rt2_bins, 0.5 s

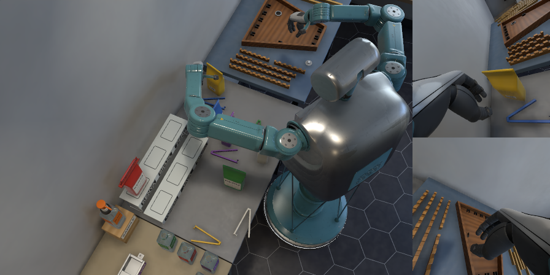R 540 -213 240, 0 0 -100, 100 0 0, 22, tips 15 28 124, 21 65 125, 4 65 125. L 615 256 172, -2 -2 -100, -89 46 1, 24, tips 15 -27 125, 21 -67 126, 4 -66 126. Base. Camera -322 725 1641, 41 -20 -89, -54 -84 -6

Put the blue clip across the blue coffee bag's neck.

0 128 128 128 128 128 128 197 128 128 128 128 128 128 128 128 128 132 139 47 127 129 84 191 128 128 128 128 128 128 128 128 128 128 128 128
